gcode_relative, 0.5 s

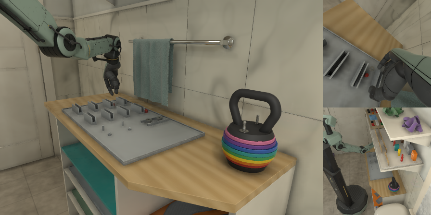R 772 -107 80, -16 -29 -94, 77 56 -30, 42, tips 19 14 143, 20 98 144, 8 53 89, -13 48 80. Base. Camera -331 -515 345, 95 13 -29, 14 -99 1

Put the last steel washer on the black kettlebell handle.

G91 G1 X3.3 Y3.2 Z-16.3 A-0.5 B-0.2 C1.2 S42.2
